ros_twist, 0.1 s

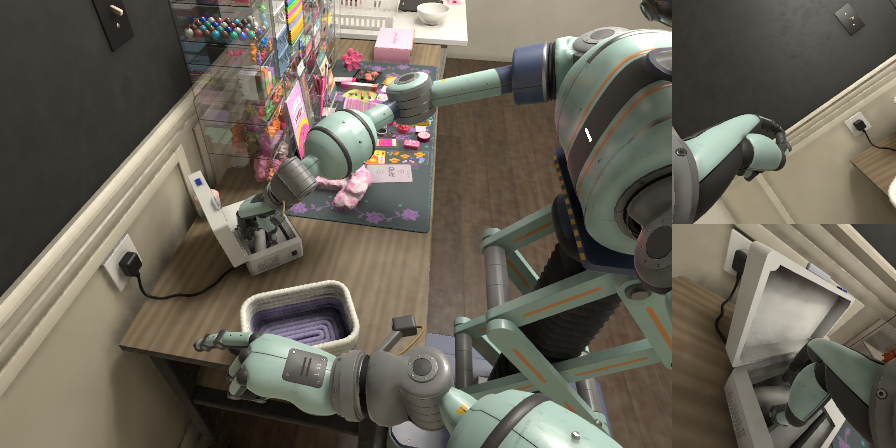R 675 -21 38, 0 1 -100, 98 -21 0, 25, tips 15 19 124, 15 74 126, 6 44 74, -10 40 66. L 528 382 251, 61 0 -79, -79 0 -61, 0, tips 33 -78 94, 29 -110 121, 5 -41 64, -10 -37 59. Camera 373 577 731, 14 -69 -71, -98 -19 -1

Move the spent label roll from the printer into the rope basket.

right_twist: {linear: {x: -0.001, y: 0.006, z: -0.032}, angular: {x: 0.00, y: 0.00, z: 0.00}}
right_gripper: {position: 0.025}
right_thumb: {thumb_x: 0.000, thumb_y: 0.000, thumb_z: 0.000}
right_index: {index_x: 0.000, index_y: 0.000, index_z: 0.000}
right_middle: {middle_x: 0.000, middle_y: 0.000, middle_z: 0.000}
right_ring: {ring_x: 0.000, ring_y: 0.000, ring_z: 0.000}
left_twist: {linear: {x: 0.000, y: 0.000, z: 0.000}, angular: {x: 0.00, y: 0.00, z: 0.00}}
left_gripper: {position: 0.001}
left_thumb: {thumb_x: 0.000, thumb_y: 0.000, thumb_z: 0.000}
left_index: {index_x: 0.000, index_y: 0.000, index_z: 0.000}
left_middle: {middle_x: 0.000, middle_y: 0.000, middle_z: 0.000}
left_ring: {ring_x: 0.000, ring_y: 0.000, ring_z: 0.000}
